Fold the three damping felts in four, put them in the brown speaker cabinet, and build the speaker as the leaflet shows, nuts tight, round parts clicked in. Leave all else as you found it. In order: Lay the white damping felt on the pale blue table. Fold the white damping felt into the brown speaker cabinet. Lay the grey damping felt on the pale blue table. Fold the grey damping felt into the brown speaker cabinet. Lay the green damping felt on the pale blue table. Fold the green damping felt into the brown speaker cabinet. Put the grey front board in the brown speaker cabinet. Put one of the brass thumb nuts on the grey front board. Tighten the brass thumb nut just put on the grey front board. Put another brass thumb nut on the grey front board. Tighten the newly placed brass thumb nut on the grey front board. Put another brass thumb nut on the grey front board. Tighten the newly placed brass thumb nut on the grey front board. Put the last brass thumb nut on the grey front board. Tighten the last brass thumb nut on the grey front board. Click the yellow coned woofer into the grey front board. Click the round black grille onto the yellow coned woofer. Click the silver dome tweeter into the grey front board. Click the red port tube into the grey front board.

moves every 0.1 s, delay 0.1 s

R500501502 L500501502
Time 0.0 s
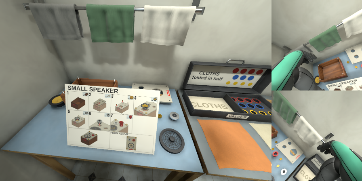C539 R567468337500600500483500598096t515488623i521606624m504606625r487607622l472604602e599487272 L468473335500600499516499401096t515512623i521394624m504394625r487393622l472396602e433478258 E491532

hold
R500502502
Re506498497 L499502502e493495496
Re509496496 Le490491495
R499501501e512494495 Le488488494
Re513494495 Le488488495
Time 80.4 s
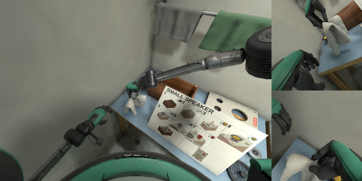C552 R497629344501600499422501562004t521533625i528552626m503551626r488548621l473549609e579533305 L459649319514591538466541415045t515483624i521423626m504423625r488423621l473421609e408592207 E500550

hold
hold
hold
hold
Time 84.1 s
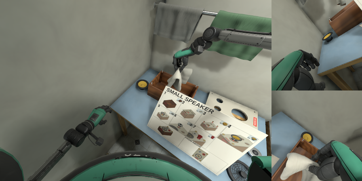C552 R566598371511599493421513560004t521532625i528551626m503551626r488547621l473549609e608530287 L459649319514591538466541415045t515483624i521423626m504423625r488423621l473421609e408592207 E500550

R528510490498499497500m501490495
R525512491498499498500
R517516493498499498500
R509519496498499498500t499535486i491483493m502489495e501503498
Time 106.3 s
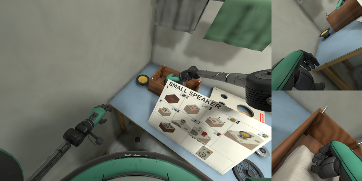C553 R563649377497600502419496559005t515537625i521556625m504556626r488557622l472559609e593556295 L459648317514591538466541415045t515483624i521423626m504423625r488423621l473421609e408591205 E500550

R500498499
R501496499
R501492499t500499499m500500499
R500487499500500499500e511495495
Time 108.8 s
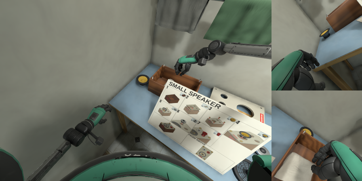C553 R570609370500600500425500566005t515537624i521556625m504557625r488557622l472559609e612531283 L459648317514591538466541415045t515483624i521423626m504423625r488423621l473421609e408591205 E500550

R507525502501496500500
R508530502501496500500
R509532501500496500500
R508531501500496500500
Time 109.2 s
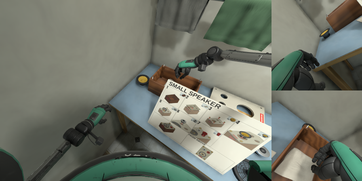C553 R573618371500600500422500562005t515537624i521556625m504557625r488557622l472559609e611537284 L459648317514591538466541415045t515483624i521423626m504423625r488423621l473421609e408591205 E500550

R506529501e493517505
R503526501501498500500
R501523500
R500522499
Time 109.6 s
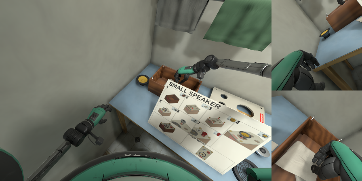C553 R576630372500600500419500559005t515537624i521556625m504557625r488557622l472559609e608544286 L459648317514591538466541415045t515483624i521423626m504423625r488423621l473421609e408591205 E500550

R499520500
R499520500
R499520500
R499520500
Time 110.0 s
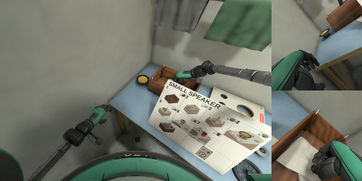C553 R576639372500600501419499559005t515537624i521556625m504557625r488557622l472559609e605550288 L459648317514591538466541415045t515483624i521423626m504423625r488423621l473421609e408591205 E500550

R498518500
R499514500
R499509500
R499505500t500502500r500498500l500498500
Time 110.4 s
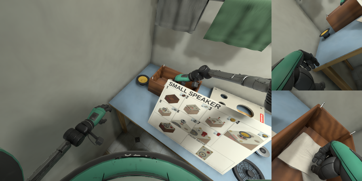C553 R576646372500600501419499559005t515537624i521556625m504557625r488557622l472559609e602555289 L459648317514591538466541415045t515483624i521423626m504423625r488423621l473421609e408591205 E500550

R499502499t501511496i499495498m501498499r500495500l500495500
Rt502520492i499490496m501495498
Rt502520491i499489496m501495498
hold
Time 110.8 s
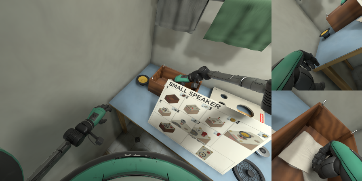C553 R576647372500600501419499559000t515545622i521554624m504555624r488553622l472555609e601556289 L459649317514591538466541415045t515483624i521423626m504423625r488423621l473421609e408591205 E500550

Rt503513494
R499501500t500491504i501502501m499503502r500505500l500505500
R499500499
Rt500492503
Ri500501500
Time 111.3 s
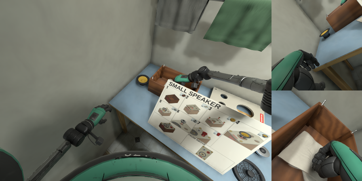C553 R576647372500600501419499559000t515541624i521555625m504555625r488556621l472558609e601556289 L459649317514591538466541415045t515483624i521423626m504423625r488423621l473421609e408591205 E500550

hold
hold
R500499499t500497500i500503500m500503500r500503500l500503500
R501497497t500491500i500508500m500508500r500508500l500508500
R504493495t500486500i500513500m500513500r500510500l499513500
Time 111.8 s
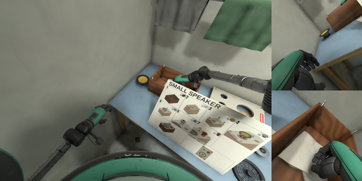C553 R577647372500600501419499559005t515537625i521557625m504557625r488558622l472560609e602556289 L459649317514591538466541415045t515483624i521423626m504423625r488423621l473421609e408591205 E500550

R505491494t500483500i500516500m500516500r500516500l499516500
R506488493t500483500i500516500m500516500l500516500
R505486493499501500500r500512500
R502482494
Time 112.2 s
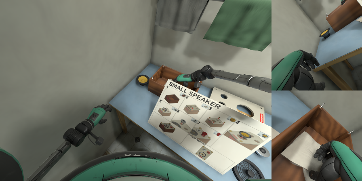C553 R579643370500600501419499559041t515519625i521575625m504575625r488574622l472578609e606553286 L459649317514591538466541415045t515483624i521423626m504423625r488423621l473421609e408591205 E500550

R497478497499501500500
R494474498500502500500
R491471500500502500500e509480494
R490469500500502500500
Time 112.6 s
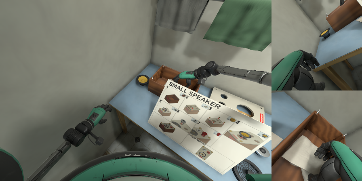C553 R579635368500600500420500561052t515513625i521580625m504580625r488580622l472583609e610547283 L459649317514591538466541415045t515483624i521423626m504423625r488423621l473421609e408591205 E500550

R489468501499503499500
R489469500499503500500
R490469501500502500500
R490471501500502500500
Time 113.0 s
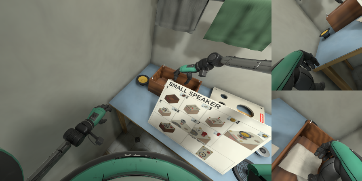C553 R575621369500600500423500564052t515513625i521580625m504580625r488580622l472583609e613539282 L459648317514591538466541415045t515483624i521423626m504423625r488423621l473421609e408591205 E500550

R490473500500502500500
R492479500500502500500e503487496
R495486500e502491497
R496493500e501496499
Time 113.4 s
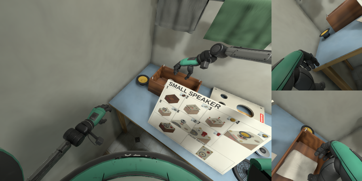C553 R572610369500600500425500566052t515513625i521580625m504580625r488580622l472583609e614533280 L459648317514591538466541415045t515483624i521423626m504423625r488423621l473421609e408591205 E500550

Re502502498
hold
hold
R500505501t500505500i500497500m500497500r500497500l500497500
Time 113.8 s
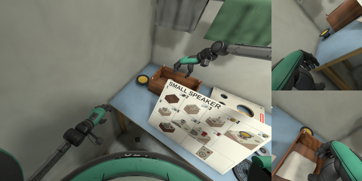C553 R571608369500600500425500566052t515513625i521580625m504580625r488580622l472583609e614532280 L459648317514591538466541415045t515483624i521423626m504423625r488423621l473421609e408591205 E500550

R501511502500499500500t500510500i500492500m500492500r500492500l500492500
R502520503499498500500t500513500i500488500m500488500r500488500l500488500
R504526504500497500500t500512500i500488500m500488500r500488500l500488500
R505531504500496500500t501503499i500499500m500499500r500494500l500494500
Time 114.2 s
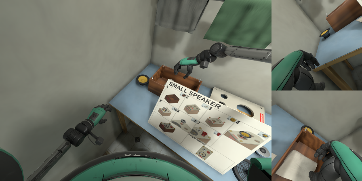C553 R572612370500600500424500565035t515522625i521572625m504572625r488573622l472575609e613534282 L459648317514591538466541415045t515483624i521423626m504423625r488423621l473421609e408591205 E500550

R505532505500496500500t501512497i500494499m500497499r500496500l500496500
R504532504500496499500t500500499i500499500m500499500
R503530503t501508498i500494499m501495499
R501526502500499500500t501515495i499491497m501494498e491515506
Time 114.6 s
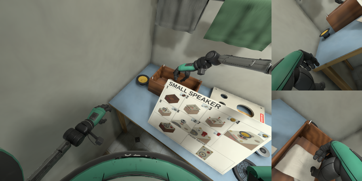C553 R575625372500600499420500560019t515532623i521565625m504567625r488565622l472567609e609542285 L459648317514591538466541415045t515483624i521423626m504423625r488423621l473421609e408591205 E500550

R501523501t500497501i500501500m501500500
R500521500t500502500i500498500m500499500
R499521499t499489503i500504502m499502501
R499520500t500502500i500499500m499499500
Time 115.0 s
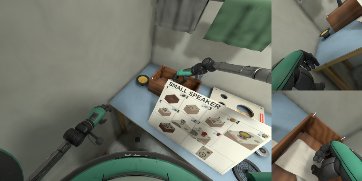C553 R575635372500600499420500560013t516535622i521562624m505564624r488565622l472567609e606549288 L459649317514591538466541415045t515483624i521423626m504423625r488423621l473421609e408591205 E500550

R499520500t499494502i500503501m500501501
R499520500
R499518500
R498514499
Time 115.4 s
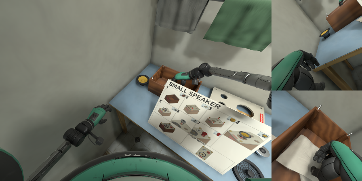C553 R576643373500600499420500560018t515531624i521564625m504564625r488565622l472567609e602554289 L459649317514591538466541415045t515483624i521423626m504423625r488423621l473421609e408591205 E500550

R499509499
R499505499
hold
hold
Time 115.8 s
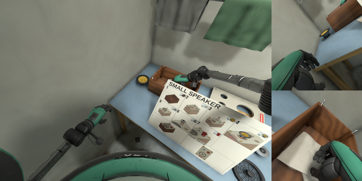C553 R576648373500600499420500560020t515530624i521564625m504564625r488565622l472567609e600557289 L459649317514591538466541415045t515483624i521423626m504423625r488423621l473421609e408591205 E500550

hold
R499501500
R499502500500499500500
hold
R499502499
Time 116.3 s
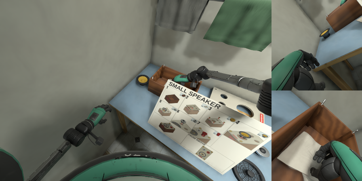C553 R576648373500600499420500559020t515530624i521564625m504564625r488565622l472567609e600558289 L459649317514591538466541415045t515483624i521423626m504423625r488423621l473421609e408591205 E500550

hold
R499502500
R499502500t501500500
hold
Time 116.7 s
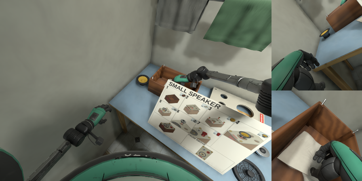C553 R576648373500600499419500559020t515530624i521564625m504564625r488565622l472567609e600558290 L459649317514591538466541415045t515483624i521423626m504423625r488423621l473421609e408591205 E500550

R500501498t500499500
R502501497
R503502496
R503502496
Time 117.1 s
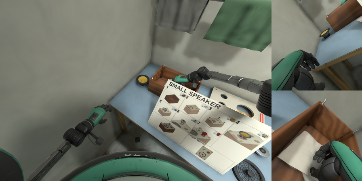C553 R576649372500600500419500559020t515530624i521565625m504565625r488565622l472567609e600558289 L459649317514591538466541415045t515483624i521423626m504423625r488423621l473421609e408591205 E500550

R503501496i500499500
R504501496m499499500
R504502496
R503502496
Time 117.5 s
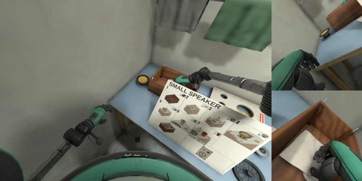C553 R578649371500600500419500559020t515530624i521565626m504565625r488565622l472567609e602558288 L459649317514591538466541415045t515483624i521423626m504423625r488423621l473421609e408591205 E500550

R503501496
R503501496
R503501497t499498501i500498500m501500500
R503501497
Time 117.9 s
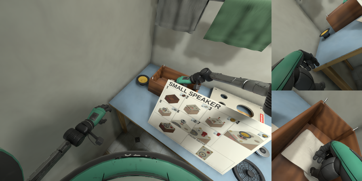C553 R580649370500600500419500559020t515530624i521565626m503564625r488565622l472567609e603558287 L459649317514591538466541415045t515483624i521423626m504423625r488423621l473421609e408591205 E500550

Ri500498499
Ri500498499
Rm500499499
Rt500499500
R499500499t500497500i500501500m500501500r500502500l500502500
R499498499t500490499i500508499m500508500r500508500l500508500
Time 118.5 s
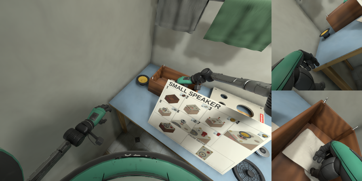C553 R580649369500600500419500559020t515529625i521564625m504564625r488565622l472567609e604558286 L459649317514591538466541415045t515483624i521423626m504423625r488423621l473421609e408591205 E500550

R499496499t500483499i500516499m500516500r500512500l500513500
R498492499t500481498i500519499m500519499r500513500l500511500
R498488499t500492500i500512500m500511500l500508500
R497484499501501499500t500499501i500503501m500502501
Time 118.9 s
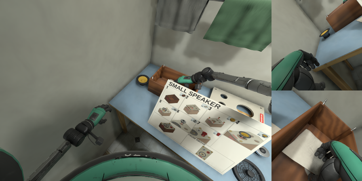C553 R580646369500600500419500559055t515511624i521581624m504582624r488578622l472580609e605556286 L459649317514591538466541415045t515483624i521423626m504423625r488423621l473421609e408591205 E500550

R497481499t500503501i500498501
R495476499500501500500m500498500r500501500
R493473499
R491470500500502500500i500499500m500499500
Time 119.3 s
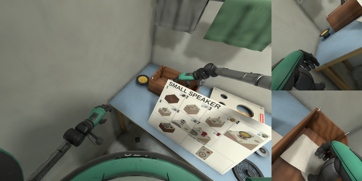C553 R579638369500600500420500560053t515513625i521581625m504581625r488581622l472583609e609551284 L459649317514591538466541415045t515483624i521423626m504423625r488423621l473421609e408591205 E500550

R491469500500502500500e509480495
R491468500500503500500
R490468500
R491468500499502500500
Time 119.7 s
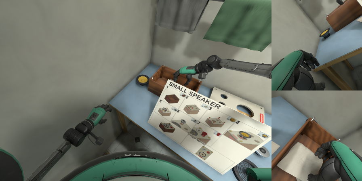C553 R576625369500600501422500563052t515513624i521580625m504580625r488581622l472583609e612543282 L459649317514591538466541415045t515483624i521423626m504423625r488423621l473421609e408591205 E500550

R490468500499502500500
R491469500500503500500
R492472500
R493479500500502500500e503488496
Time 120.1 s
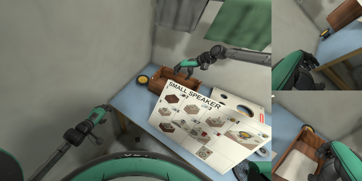C553 R573611369500600500424500565052t515513624i521580625m504580625r488581622l472583609e615537280 L459649317514591538466541415045t515483624i521423626m504423625r488423621l473421609e408591205 E500550

R495486500e502491497
hold
R498499499
hold
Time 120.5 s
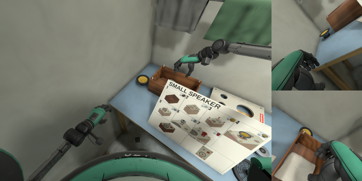C553 R571606369500600500425500566052t515513624i521580625m504580625r488581622l472583609e615533279 L459649317514591538466541415045t515483624i521423626m504423625r488423621l473421609e408591205 E500550

R499500500
hold
Rt500497500i500504501m500502500r500499500
Rt500490501i501512502m500508501r500485495l501495500
Rt500481500i502520500m501517501r501466477l504474493
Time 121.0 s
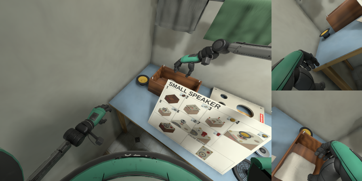C553 R571606369500600500425500566056t515512625i521583626m504581625r488580622l472583609e615533279 L459649317514591538466541415045t515483624i521423626m504423625r488423621l473421609e408591205 E500550

Rt500479498i502518498m502521500r502464458l506459474
Rt501485498i502512498m502517499r503479456l505465456
Rr501493473l502486462
Rl501498480
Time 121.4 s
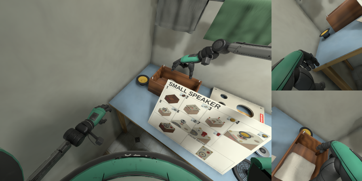C553 R571606369500600500425500566096t515489623i524605625m506604626r490541575l478538574e615533279 L459649317514591538466541415045t515483624i521423626m504423625r488423621l473421609e408591205 E500550

Ri500501500r500500497l500500493
R498500499t500507501i500498500m500498499r500500495l501500496 L499500500t500503500i500497500m500498500r500497500l500497500
R498495498501501500500t499512502i500492501m500492500 L500494502m500497500r500496500
R497488496501503501500t499515501i500487501m500488500 L502486504500499500500t500503500i500497500l500497500
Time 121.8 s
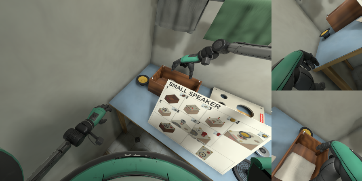C553 R571606369500600500425500566096t516492624i524602625m506604625r490540567l479539560e615533279 L459648317514591538466541415048t515485624i521422626m504422625r488422621l472419609e408591205 E500550

R495478494502505502500t500512500i500488500m500488500 L506474507500498500500
R494470491504507503500t500510500i500490500m500488500 L509463509500497500500
R494463490505509504500i500490500m500488500 L510455511500497500500
R494462489504509504500t500507500i500496500m500490500 L510453511500497499500
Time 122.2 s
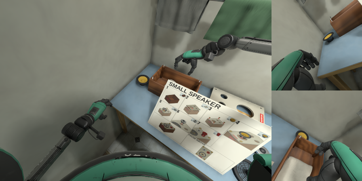C553 R570598367498600504430496571068t515506625i524588626m506590625r490540566l479539560e619530274 L461638320513591538468540414052t515486624i521420626m504420625r488419621l472417609e410592205 E500550

R493461489504509504500i500497500m500495500 L511453511500497499500
R492462489504509504500i500497500m500497500e510493476 L510453512500497500500
R491462491505509504500t500502500i500497500m500498500 L511453513501497500500
R491463492505509505500t501511499i500493499m500493499r500500498l500500498 L512453514501497499500
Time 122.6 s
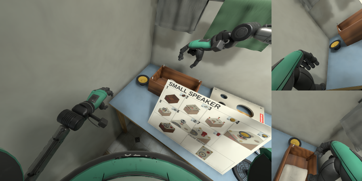C553 R568581362493599511440487579054t515513625i524582626m506581625r490540566l479539560e623527265 L466618325512591539472540413052t515486624i521420626m504420625r488419621l472417609e414596210 E500550

R490466494505509505500t500503500i500498500m500498500r500501500l500499500 L513454516501497499500
R489467496505509505500t500498500i500501500m500502500r500500501l500500501 L514455518501498500500
R487468497505509505500r500500501l500500501 L515456518502498500500
R487468498506509506500 L515457518502498499500
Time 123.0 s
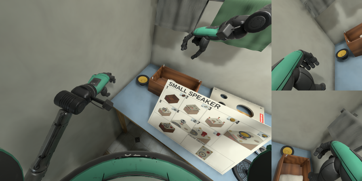C553 R564564360487597521454475585048t515516624i524579626m506579625r490540566l479539560e625526259 L472596332511591541476542412052t515486624i521420626m504420625r488419621l472417609e421603224 E500550

R487469498506509506500 L515456518502498499500
R487468497506509506500t500499500 L515456518501498499500
R487468497506509505500 L515456518501498500500e521491564
R487469497506509505500 L515456518502498500500e511482566
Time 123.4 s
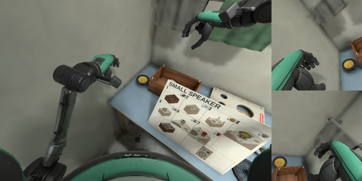C553 R559551359482593531467465588052t515514624i524580626m506580625r490540566l478539560e626525257 L479577340510590543479544413052t515486624i521420626m504420625r488419621l472417609e430605246 E500550

R486469498506509506500 L514456519502498499500e503474566
R486469498506509506500e500493497 L513456519502498499500e502467563
R487469498505509505500 L512455519e506464558
R488471498505509504500 L511454518501499498500e508461552
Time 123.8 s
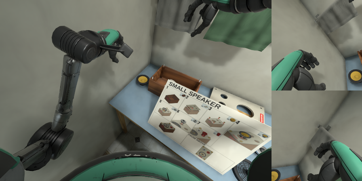C553 R555539358480589540480456588052t515513624i524580626m506580625r490540566l478539560e625522257 L485561347509589545482546413052t515486624i521420626m504420625r488419621l472417609e431596271 E500550

R489473498505509504500 L510454518501500497500e507458547
R490474498505509503500 L508453518501501497500e503454542
R490474499505509503500 L507453518501502498500e506454536
R489474499505509503500 L506453519500502497500e505452532
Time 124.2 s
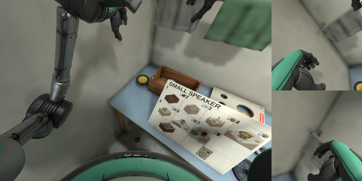C553 R550525358481585550496449586052t515513624i524580626m506580625r490540566l478539560e623517260 L490539355512588546483547414052t515486624i521420626m504420625r488419621l472417609e432579290 E500550

R489474499505509503500 L506454519500502497500e503449528
R490475499505509502500 L506454518501502497500e503450523
R491476499505508502500 L506455517501502497500e505451518
R499510501498497499500 L499502502500500500500
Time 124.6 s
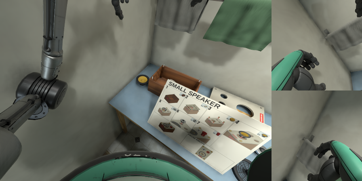C553 R547514358484580558509443582052t515513624i524580626m506580625r490540566l478539560e620511264 L492526360514588545482547414052t515486624i521420626m504420625r488419621l472417609e431564299 E500550

L499501502
R503514502
hold
hold
